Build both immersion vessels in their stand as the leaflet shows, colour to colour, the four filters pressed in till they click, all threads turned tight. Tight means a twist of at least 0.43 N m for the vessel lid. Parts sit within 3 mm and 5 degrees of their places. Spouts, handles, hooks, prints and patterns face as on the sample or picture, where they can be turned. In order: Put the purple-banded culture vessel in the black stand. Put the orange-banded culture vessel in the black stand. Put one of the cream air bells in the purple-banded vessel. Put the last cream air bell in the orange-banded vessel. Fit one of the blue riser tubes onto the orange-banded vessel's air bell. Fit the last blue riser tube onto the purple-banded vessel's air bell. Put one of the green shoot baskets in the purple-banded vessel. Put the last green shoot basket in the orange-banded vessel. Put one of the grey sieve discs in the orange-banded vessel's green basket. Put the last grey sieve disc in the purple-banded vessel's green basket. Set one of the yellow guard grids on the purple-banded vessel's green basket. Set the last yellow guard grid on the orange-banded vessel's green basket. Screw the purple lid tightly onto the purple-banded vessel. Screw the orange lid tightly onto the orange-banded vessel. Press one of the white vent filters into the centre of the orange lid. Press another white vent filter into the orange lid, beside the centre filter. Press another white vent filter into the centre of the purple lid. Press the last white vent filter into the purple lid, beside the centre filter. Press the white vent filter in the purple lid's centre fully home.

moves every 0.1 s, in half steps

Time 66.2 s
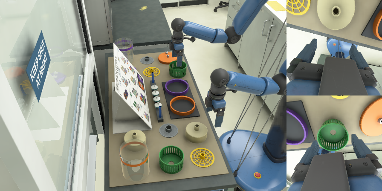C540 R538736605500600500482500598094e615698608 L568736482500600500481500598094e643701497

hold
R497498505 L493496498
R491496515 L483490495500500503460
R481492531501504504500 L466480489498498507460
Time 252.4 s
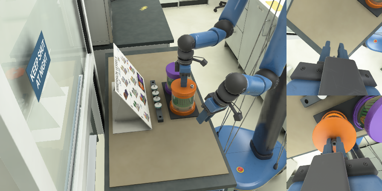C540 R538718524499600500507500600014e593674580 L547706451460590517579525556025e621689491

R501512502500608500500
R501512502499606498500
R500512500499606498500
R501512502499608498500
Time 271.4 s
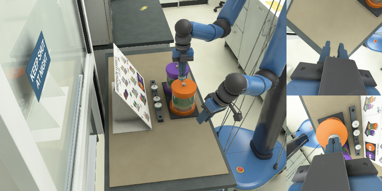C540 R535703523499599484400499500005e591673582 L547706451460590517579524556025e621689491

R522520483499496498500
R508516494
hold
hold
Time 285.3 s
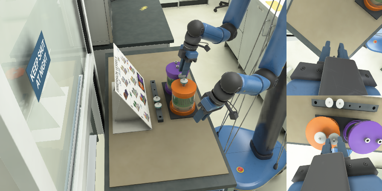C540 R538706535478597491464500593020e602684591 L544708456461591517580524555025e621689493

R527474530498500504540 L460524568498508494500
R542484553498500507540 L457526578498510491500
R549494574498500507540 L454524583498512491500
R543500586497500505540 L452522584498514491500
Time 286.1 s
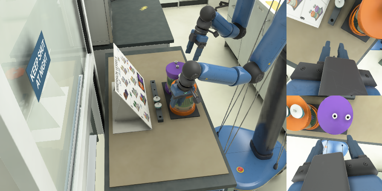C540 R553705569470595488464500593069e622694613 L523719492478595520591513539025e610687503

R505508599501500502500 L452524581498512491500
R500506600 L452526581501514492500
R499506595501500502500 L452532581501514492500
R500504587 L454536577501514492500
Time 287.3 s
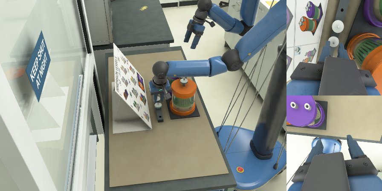C540 R554706600469595489464499593069e636695622 L506738521495597523598500519025e589676512

L501500502
hold
hold
L498500501
hold
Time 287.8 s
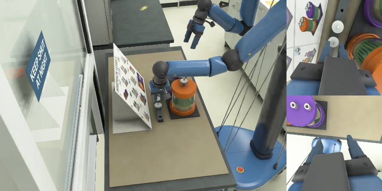C540 R554706600469595489464499593069e636695622 L506739522495597523598500519025e589676512

hold
hold
L498508501
L498516501
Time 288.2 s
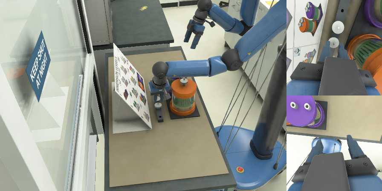C540 R554706600469595489464499593069e636695622 L506740522495597523598500519025e588676512

L498520501
L500522500
L500518500
L501512502
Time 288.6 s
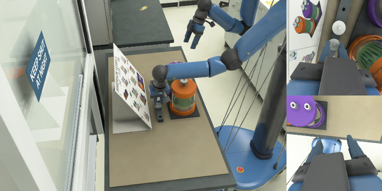C540 R554706600469595489464499593069e636695622 L506744522495597523598500519025e588675512

L500506500
L500504500
L500502500
hold
L500500500500500500475
hold
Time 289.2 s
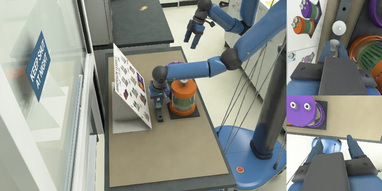C540 R554706600469595489464499593069e636695622 L506745522495597523598500519025e587675512

hold
hold
hold
hold
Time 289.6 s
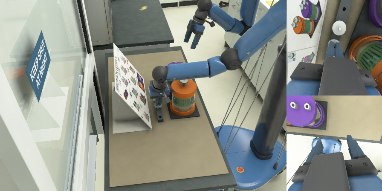C540 R554706600469595489464499593069e636695622 L506745522495597523598500519005e587675512

L500496500
L500486500
L501472502
L501452507500494500500
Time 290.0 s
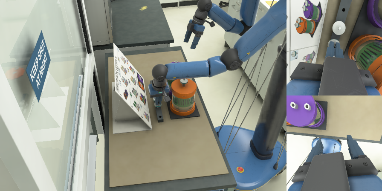C540 R554706600469595489464499593069e636695622 L506743522495597523598500519005e588675512

L500436513499484498500
L500430523498476497500
L501432533498468497500
L502438542498464497500
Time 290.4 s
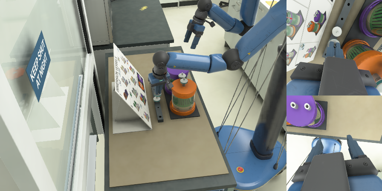C540 R554706600469595489464499593069e636695622 L506727527492598521593500537005e590677515

L506442546499464498500
L510446551499464498500
L514450553499464498500
L520452553499464498500
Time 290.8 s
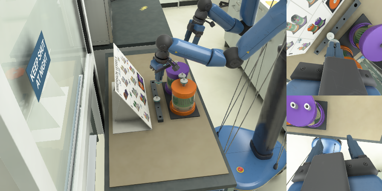C540 R554706600469595489464499593069e636695622 L508715538488598516579500561005e592678520

L524456555500464500500
L528462554500466500500
L532468553500466500500
L537472550500464500500
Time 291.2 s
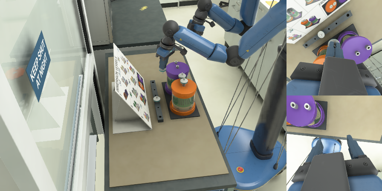C540 R554706600469595489464499593069e636695622 L514706550484598512560500580005e595680526

L541478549501464502500
L545484543501464502500
L547490539501464502500
L543500532501464502500
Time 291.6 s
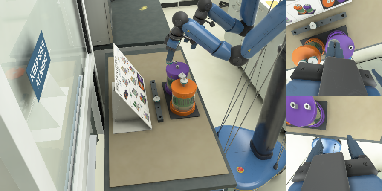C540 R554706600469595489464499593069e636695622 L524702560480598507535500594005e602683531

L540506524502466503500
L530512515502476503500
L516514508501486502500
L505510503500494500500
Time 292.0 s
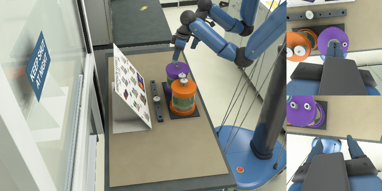C540 R554706600469595489464499593069e636695622 L531705563476597504516500599005e608686531

hold
L500500500
hold
hold
hold
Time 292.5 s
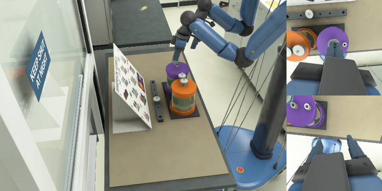C540 R554706600469595489464499593069e636695622 L531705564477597504516500599005e608686531

hold
L502498499
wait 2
L500500500
hold
L504500499
L512500498
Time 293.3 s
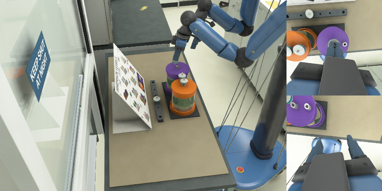C540 R554706600469595489464499593069e636695622 L531705563477597504516500599005e609686531

L516502498
L514504499
L509506498
L504510499499500498500
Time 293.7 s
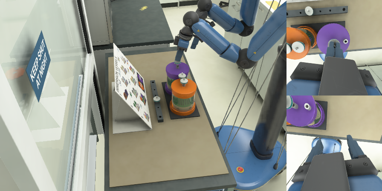C540 R554706600469595489464499593069e636695622 L534706563476597504516500599005e611687530

L500512500
L500512500
L500510500
L500506500
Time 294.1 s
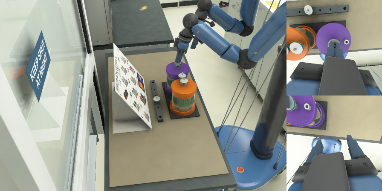C540 R554706600469595489464499593069e636695622 L534709563477597504516500599005e612688530

L500506500
L500510500
L500518500
R498500501 L499526498
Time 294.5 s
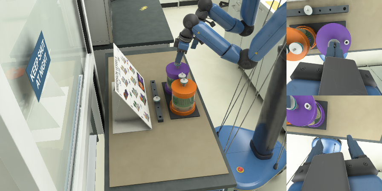C540 R554706600469594489464499593069e636695622 L534709563476597504516500599005e612688530

L499532498
R496502501500500500500 L497538500
L497538500
hold
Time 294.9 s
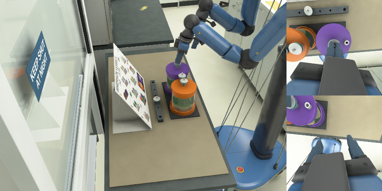C540 R555706600469594489464499593069e637695622 L534709563475597504516500599005e612688530

L497534500
L500524500
L500518500
L500510500
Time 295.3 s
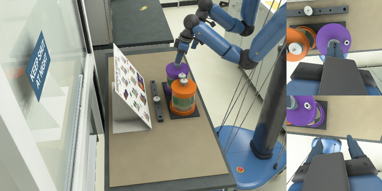C540 R554706600469594489464499593069e636695622 L534709563475597504516500599005e613688530

L502508499
hold
hold
L500508500500500497515
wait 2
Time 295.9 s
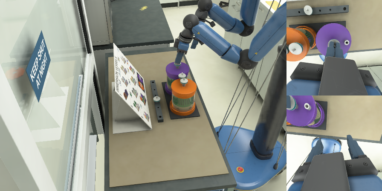C540 R554706600469594489464499593069e636695622 L534709563476597504516500599005e612688530

hold
hold
hold
L500500497
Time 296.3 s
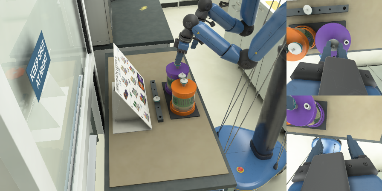C540 R554706600469594489464499593069e636695622 L534709563477597504516500599020e612688530

L500486497
L493472498500504500500
L483466498499512498500
L472474497499520498500
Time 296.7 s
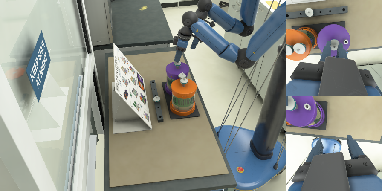C540 R554706600469594489464499593069e636695622 L532705563478597504520500598020e609686531

L464486493498530497500
L459496487498536497505
L455504482498536497500
L456512477498536497500
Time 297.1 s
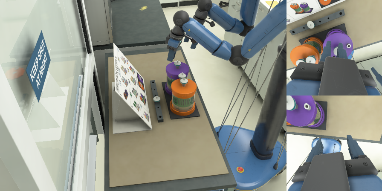C540 R554706600469594489464499593069e636695622 L523703560482598508544501590020e601682531

L460516476500536497500
L463522473502536499500
L465528469500538500500
L467534468500538500500
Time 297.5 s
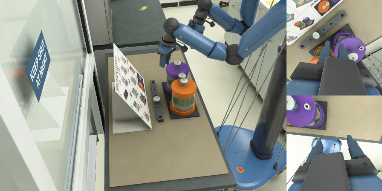C540 R554706600469594489464499593069e636695622 L515708554487598512568500574025e595679528

L471538467500536500500
L475542466500536500500
L479542463503536500500
L483544465503536500500
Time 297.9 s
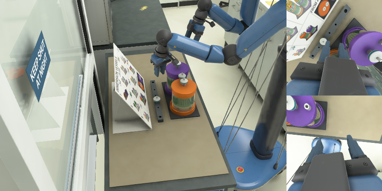C540 R554706600469594489464499593069e636695622 L509716548491598516584499555025e591677524

L485546466501536502500
L488548466502536503500
L491548466504536502500
L493548469504536502500
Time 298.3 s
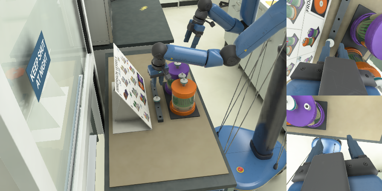C540 R554706600469594489464499593069e636695622 L506728539496598521597498526025e588675520

L496546473502536503500
L497538480502530503500
L500530487501520502500
L501518494501510502500
